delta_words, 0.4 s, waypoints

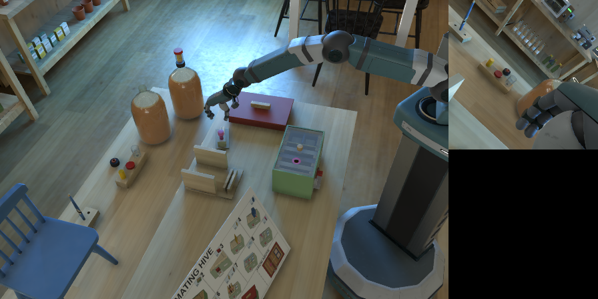R -112 1094 1177, 2 100 1, -95 2 33, 44, tips 15 17 124, 21 76 125, 4 77 125. Base. Camera 2065, -6 74 67, 100 8 0

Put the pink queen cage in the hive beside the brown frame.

R right 1 down 88 away 3 open 1t500499500 B500500500
